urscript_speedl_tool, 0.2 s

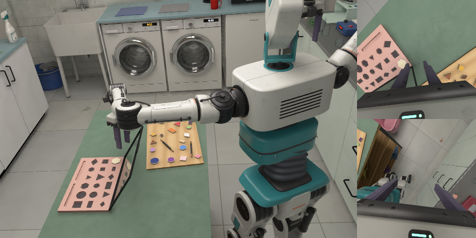R 505 571 1421, 0 100 0, 93 0 37, 128. L -326 896 1194, -8 99 -7, 50 10 86, 47. Base. Camera 963, -5 55 83, 100 8 0

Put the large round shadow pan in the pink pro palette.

speedl(in_tool([0.000, 0.000, 0.000, 0.00, 0.00, 0.00]), a=5) # right
rq_move(0) # right
speedl(in_tool([-0.085, 0.170, -0.074, 0.31, 0.17, -0.28]), a=5) # left
rq_move(161) # left
set_base([0.000, 0.000, 0.00])
